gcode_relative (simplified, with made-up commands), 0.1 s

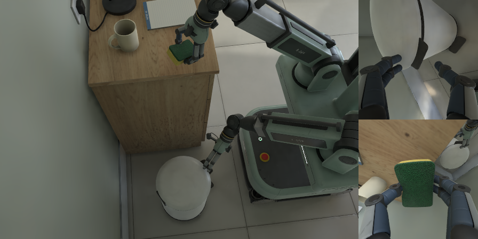R 584 -158 890, 37 1 -93, -47 86 -18, 48, tips 0 -34 145, 12 31 147, -12 31 147. L 490 86 371, 46 49 -75, -51 -54 -67, 68, tips 0 43 146, 12 -42 147, -12 -42 147. Camera 656 497 1735, -3 -43 -90, -99 11 -2

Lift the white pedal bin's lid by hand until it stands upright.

T1 G91 G1 X0.0 Y0.0 Z0.0 A0.0 B0.0 C0.0 S29.8
T2 G91 G1 X0.0 Y0.0 Z-0.9 A0.0 B0.0 C0.0 S68.2
